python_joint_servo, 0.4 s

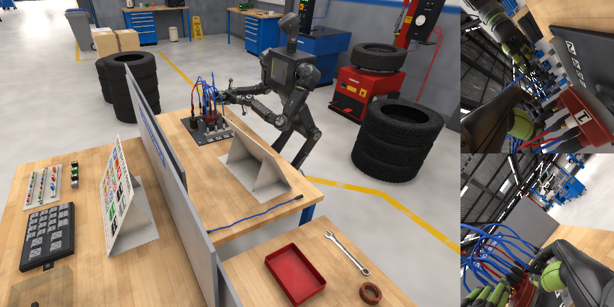R joints -20 21 11 114 102 -18 13, 448 -253 966, 59 80 3, 80 -59 3, 10, tips 15 34 125, 23 58 125, 7 59 125, -10 43 56, -22 42 51. L joints 37 11 -74 104 -36 -43 -17, 493 -131 994, 100 -2 -3, 2 100 -1, 9, tips 15 -32 124, 24 -57 125, 5 -56 125, -10 -43 56, -22 -42 51. Torso joints 456. Base. Camera 1115 1296 1708, -37 -72 -59, -89 46 0
right.servo_j([-0.356, 0.359, 0.188, 1.998, 1.772, -0.310, 0.219])
right.gripper.move(0.010)
right.move_thumb(0.015, 0.034, 0.125)
right.move_index(0.023, 0.058, 0.125)
right.move_middle(0.007, 0.059, 0.125)
right.move_ring(-0.010, 0.043, 0.056)
right.move_little(-0.022, 0.042, 0.051)
left.servo_j([0.648, 0.192, -1.290, 1.817, -0.629, -0.752, -0.303])
left.gripper.move(0.009)
left.move_thumb(0.015, -0.032, 0.124)
left.move_index(0.024, -0.057, 0.125)
left.move_middle(0.005, -0.056, 0.125)
left.move_ring(-0.010, -0.043, 0.056)
left.move_little(-0.022, -0.042, 0.051)
torso.move(0.456)
base.move(0.000, 0.000, 0.000)

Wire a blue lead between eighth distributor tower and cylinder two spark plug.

right.servo_j([-0.357, 0.362, 0.185, 1.996, 1.766, -0.303, 0.227])
right.gripper.move(0.000)
right.move_thumb(0.017, 0.054, 0.118)
right.move_index(0.021, 0.047, 0.121)
right.move_middle(0.006, 0.049, 0.121)
right.move_ring(-0.011, 0.042, 0.056)
right.move_little(-0.021, 0.041, 0.052)
left.servo_j([0.643, 0.191, -1.287, 1.813, -0.639, -0.745, -0.296])
left.gripper.move(0.000)
left.move_thumb(0.016, -0.052, 0.117)
left.move_index(0.022, -0.049, 0.122)
left.move_middle(0.005, -0.047, 0.121)
left.move_ring(-0.011, -0.042, 0.056)
left.move_little(-0.022, -0.041, 0.051)
